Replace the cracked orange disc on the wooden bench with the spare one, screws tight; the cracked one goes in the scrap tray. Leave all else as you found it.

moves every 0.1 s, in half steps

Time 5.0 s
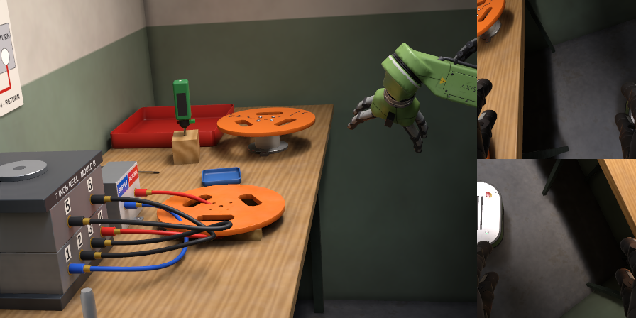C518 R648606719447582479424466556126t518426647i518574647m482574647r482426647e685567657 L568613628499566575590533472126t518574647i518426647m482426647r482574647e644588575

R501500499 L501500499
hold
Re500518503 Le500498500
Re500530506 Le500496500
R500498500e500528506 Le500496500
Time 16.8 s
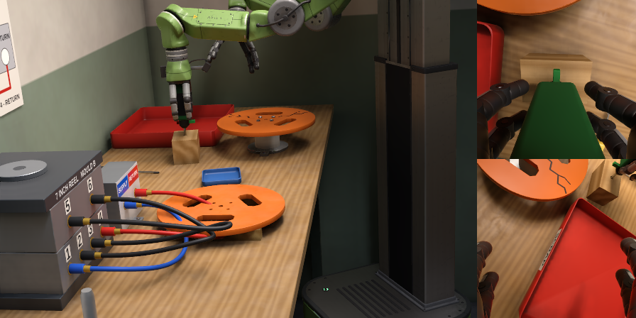C518 R485606827487582445411466470126t518426647i518574647m482574647r482426647e557572821 L449625749500600500502500400054t518535647i518465647m482465647r482535647e525562738

Lt500495500i500505500m500505500r500495500
Lt500495500i500505500m500505500r500495500
Lt500495500i500505500m500505500r500495500
Lt500495500i500505500m500505500r500495500
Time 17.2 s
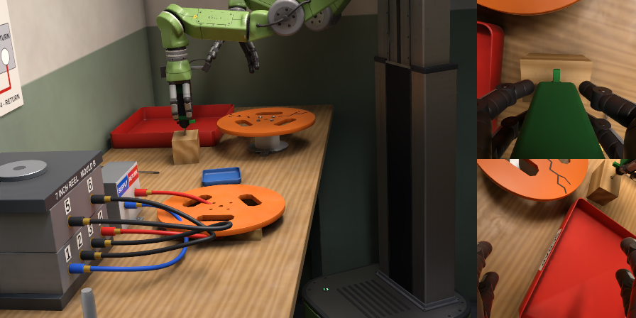C518 R485606827487582445411466470126t518426647i518574647m482574647r482426647e557572821 L449625749500600500502500400043t518529647i518470647m482470647r482530647e525562738

Lt500494500i500506500m500506500r500494500
Lt500499500i500502500m500501500r500495500
Lt500498499i500502499m500503499r500498499
Lt500484495i500522493m500522493r500479493
Lt500471487i500540481m500541481r500461481
Lt500463481i500550470m500550470r500451470
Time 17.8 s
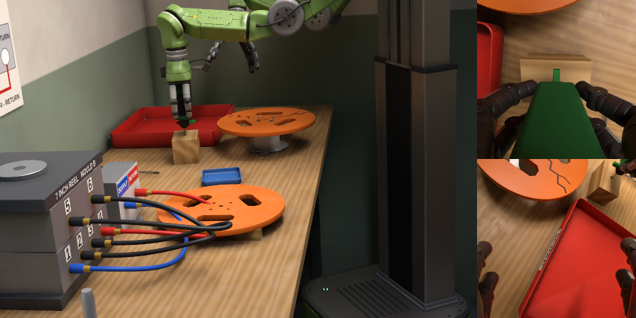C518 R485606827487582445411466470126t518426647i518574647m482574647r482426647e557572821 L449625749500600500502500400035t519525646i518474646m482474646r482525646e525562738

Lr500452471
hold
Lt500470486i500543478m500542478r500459479
Lt500474490i500537483m500536484r500465484
Lt499471487i500542479m500541479r500461480
L504494499t499474490i500538483m500537484r500465484
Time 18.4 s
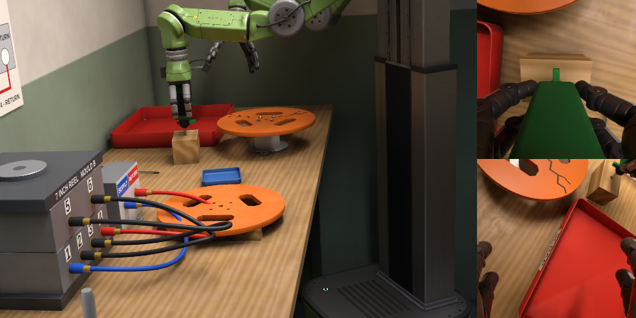C518 R485606827487582445411466470126t518426647i518574647m482574647r482426647e557572821 L449625749500600499502499400035t519525646i518474646m482474646r482524646e525562738

L504478499
L504458499m500537483
L502434500
L502420498t500472488i500540481m500539481r500463482
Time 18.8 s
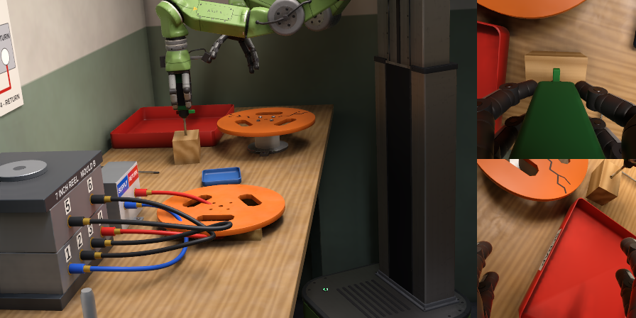C518 R485606827487582445411466470126t518426647i518574647m482574647r482426647e557572821 L449616750500600500502500400035t519525646i518474646m482474646r482524646e525562738

L502414498501500506500t500469486i500544477m500543477r500459478
L504422499501500513500t500466483i500548473m500547473r500455474
L504440499504500521500t499464482i500549471m500549471r500453472
L506460499506500528500m500548471
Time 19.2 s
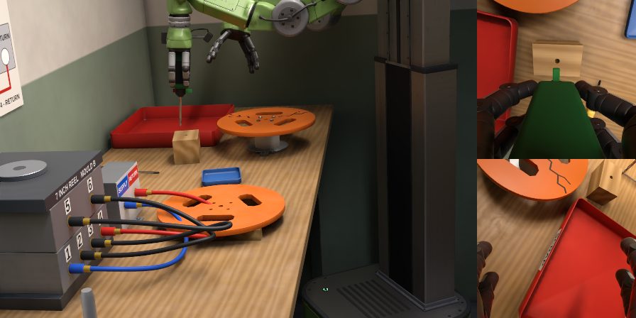C518 R485606827487582445411466470126t518426647i518574647m482574647r482426647e557572821 L449602750488599501502502400035t519525646i518474646m482475646r482524646e528562738

L507470497506500532500
L507472497504500531500
L506478499503500525500
L504484501503500517500
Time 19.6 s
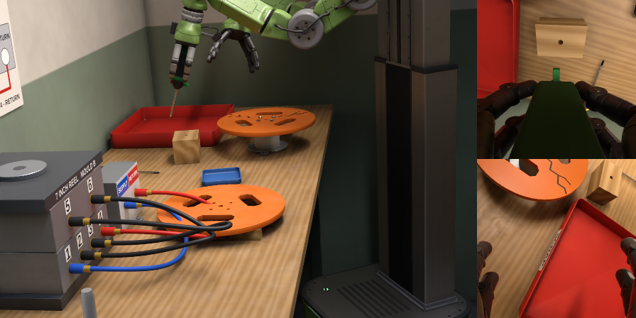C518 R485606827487582445411466470126t518426647i518574647m482574647r482426647e557572821 L449597750468595504501505400035t519525646i518474646m482475646r482524646e537571737

hold
L502496498
hold
hold
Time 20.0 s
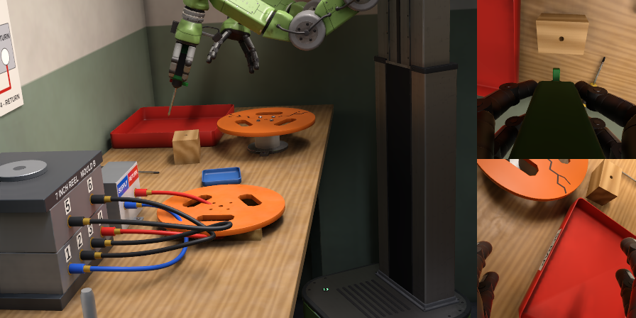C518 R485606827487582445411466470126t518426647i518574647m482574647r482426647e557572821 L449597750466594505501505400035t519525646i518474646m482475646r482524646e538572736

L520496500504488499500
L540496502509476498500
L560496506513462495500
L576496508518450492500
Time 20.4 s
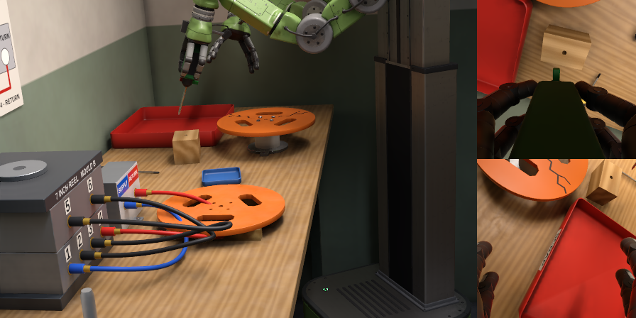C518 R485606827487582445411466470126t518426647i518574647m482574647r482426647e557572821 L458596751468595505523512403035t519525646i518474646m482475646r482524646e543575736

L584498509519444490500
L584498509517442487500
L580498509516444483500
L578498508514444481500
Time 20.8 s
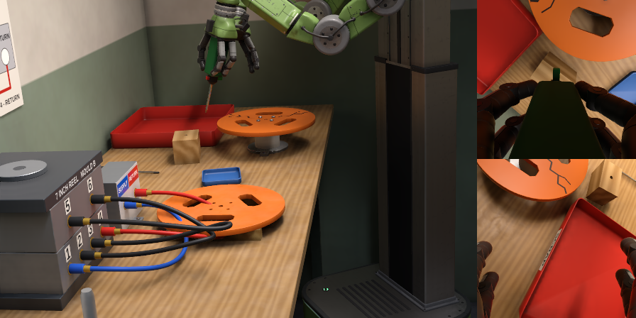C518 R485606827487582445411466470126t518426647i518574647m482574647r482426647e557572821 L475596752475597504561519423035t519525646i518474646m482475646r482524646e554576736

L576500508512446480500
L576498508508446479500
L574498507506446479500
L572498509505448478500
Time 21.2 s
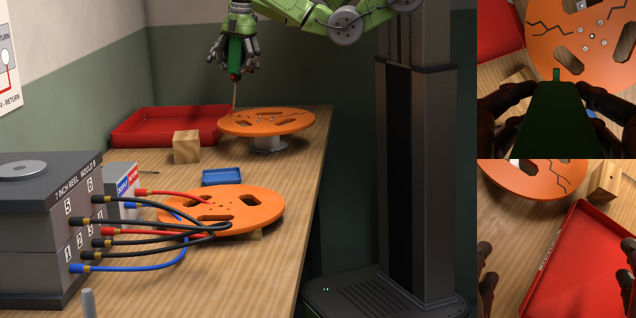C518 R485606827487582445411466470126t518426647i518574647m482574647r482426647e557572821 L490596754487599503588513454035t519525646i518474646m482475646r482524646e564571735

L568500508503450476500
L562502507501456478500
L542514505499470484500
L522522503500486492500
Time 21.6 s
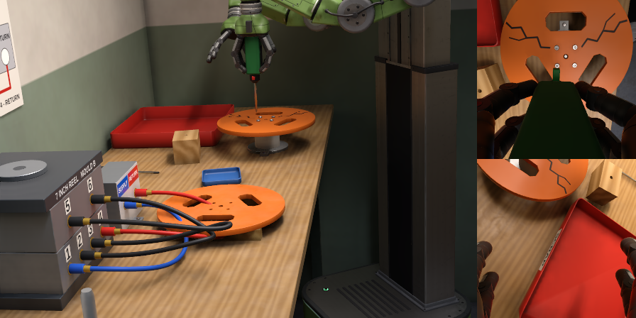C518 R485606827487582445411466470126t518426647i518574647m482574647r482426647e557572821 L501599755500600501598501479035t519525646i518474646m482475646r482524646e570563734

L508516500499496496500
hold
Le509476496
Le511476496
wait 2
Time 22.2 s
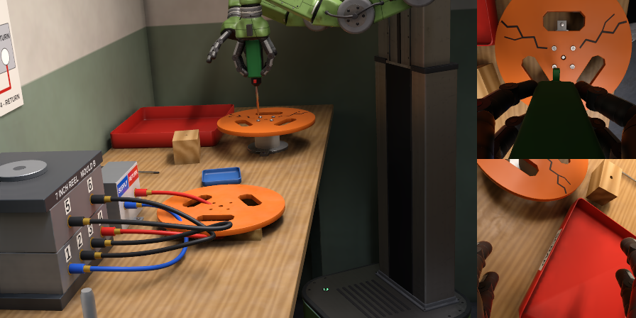C518 R485606827487582445411466470126t518426647i518574647m482574647r482426647e557572821 L502600755501600501598499480035t519525646i518474646m482475646r482524646e571564734

L501508504
L500516508502498500500
L501510506
hold
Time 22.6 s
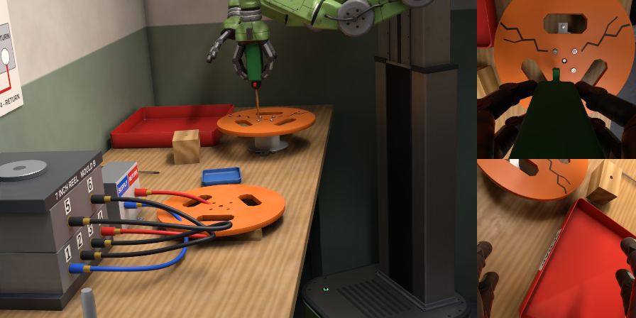C518 R485606827487582445411466470126t518426647i518574647m482574647r482426647e557572821 L501603757501600501598499481035t519525646i518474646m482475646r482524646e570565735

hold
hold
L504504499
L502514498
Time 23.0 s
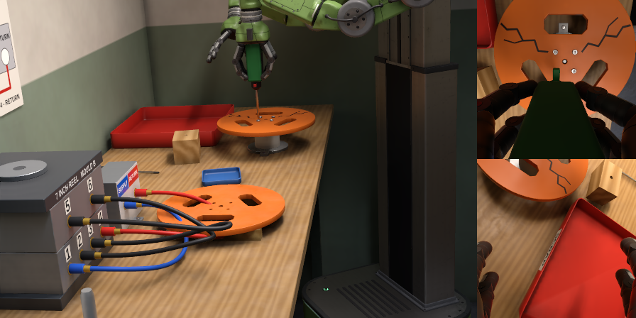C518 R485606827487582445411466470126t518426647i518574647m482574647r482426647e557572821 L501604757501600502598499481035t519525646i518474646m482475646r482524646e571566735

L500518498
L502516498
L504516499
hold
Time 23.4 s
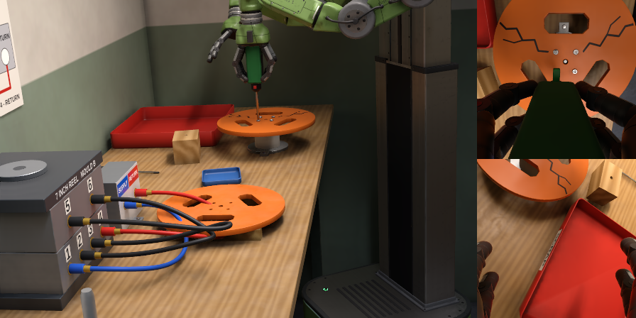C518 R486606827486582445411466470126t518426647i518574647m482574647r482426647e557572821 L501605757500600502598500481035t519525646i518474646m482475646r482524646e570567735

L502514498
L502512498
L502514498500500500500
hold
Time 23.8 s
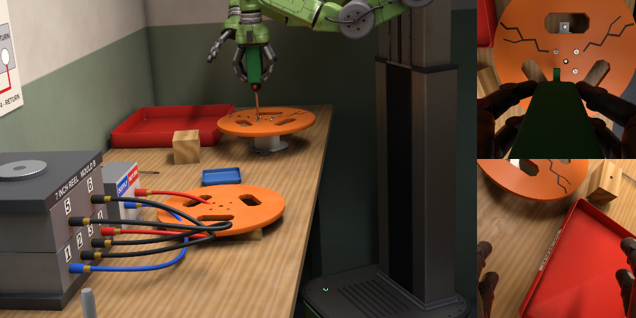C518 R485606827486582445411466470126t518426647i518574647m482574647r482426647e557572821 L501604757500600501598500480035t519525646i518474646m482475646r482524646e570567735

L504512499
hold
hold
hold
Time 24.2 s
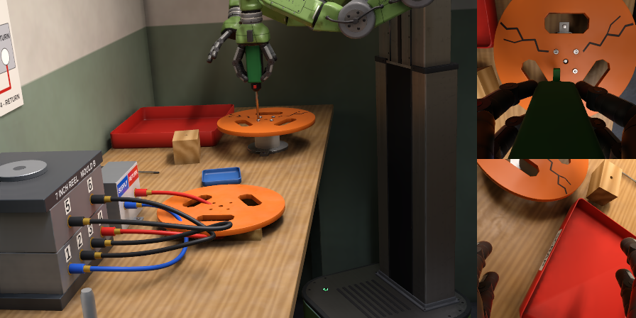C518 R486606827486582445411466470126t518426647i518574647m482574647r482426647e557572821 L501604757500600501598500480035t519525646i518474646m482475646r482524646e571567735

hold
hold
L502514498
hold
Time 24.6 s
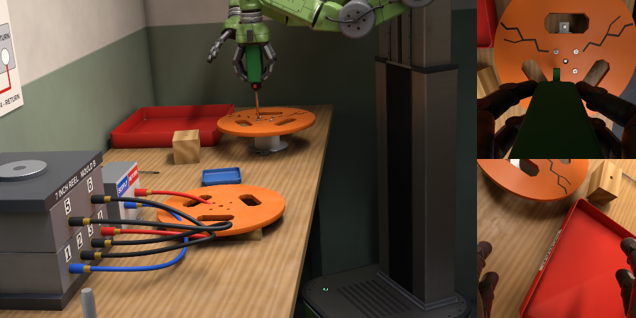C518 R486606827486582445411466470126t518426647i518574647m482574647r482426647e557572821 L501604757500600501598500480035t519525646i518474646m482475646r482524646e570567735

hold
L502514498
L502514498
hold
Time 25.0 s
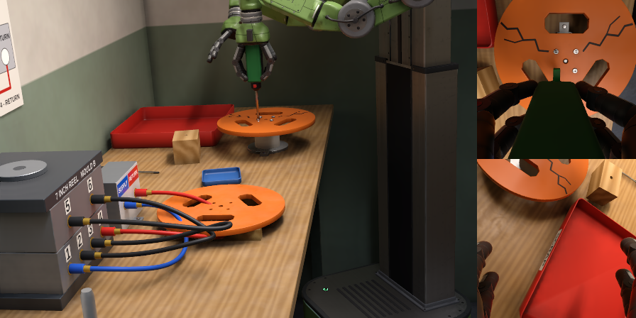C518 R486606827486582445411466470126t518426647i518574647m482574647r482426647e557572821 L501604757500600501598500480035t519525646i518474646m482475646r482524646e570566735

L502514498
hold
L502514498
hold
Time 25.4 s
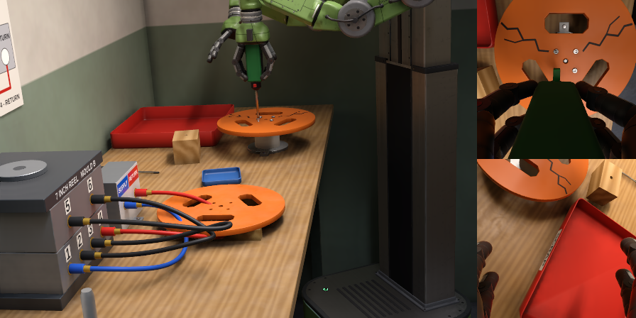C518 R486606827486582445411466470126t518426647i518574647m482574647r482426647e557572821 L501603756500600501598500480035t519525646i518474646m482475646r482524646e570566735

L502514498
hold
L502514498
hold
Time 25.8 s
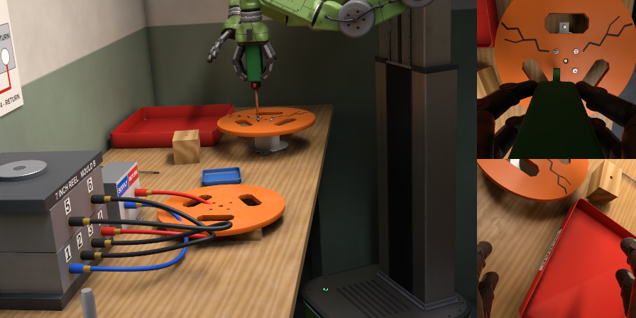C518 R486606827486582445411466470126t518426647i518574647m482574647r482426647e557572821 L501603756500600501598500480035t519525646i518474646m482475646r482524646e570566735

hold
hold
hold
hold
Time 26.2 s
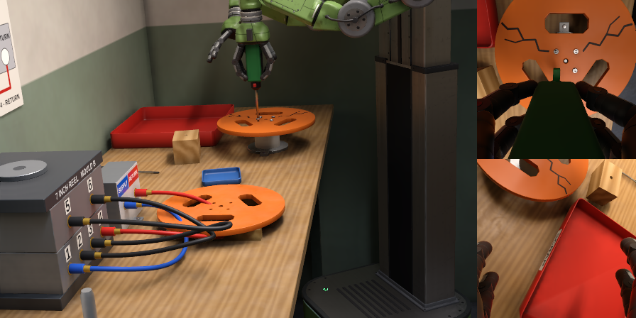C518 R486606827486582445411466470126t518426647i518574647m482574647r482426647e557572821 L501603756500600501598500480035t519525646i518474646m482475646r482524646e570566735

hold
hold
hold
hold
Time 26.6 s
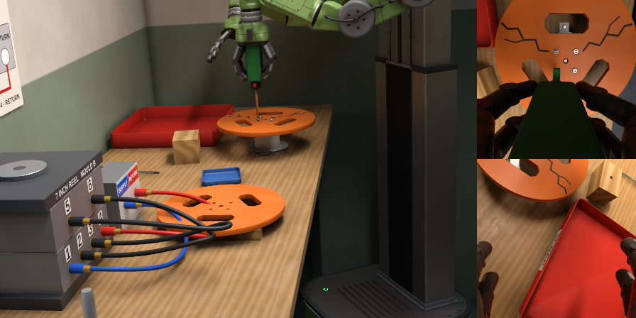C518 R486606827486582445411466470126t518426647i518574647m482574647r482426647e557572821 L501603756500600501598500480035t519525646i518474646m482475646r482524646e570566735

hold
L504504499
L504496499
L502488500
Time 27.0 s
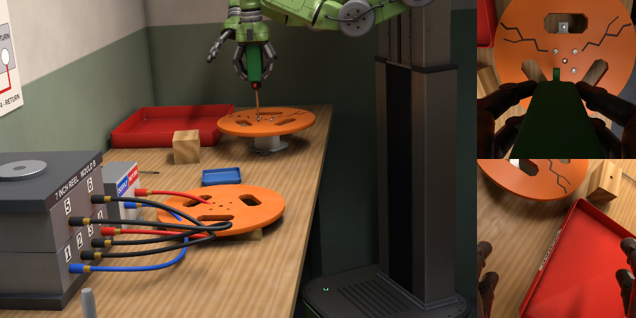C518 R485606827487582445411466470126t518426647i518574647m482574647r482426647e557572821 L501603756501600501598500481035t519525646i518474646m482475646r482524646e571566735

L504482499
L523488497
L542500494
L548504494
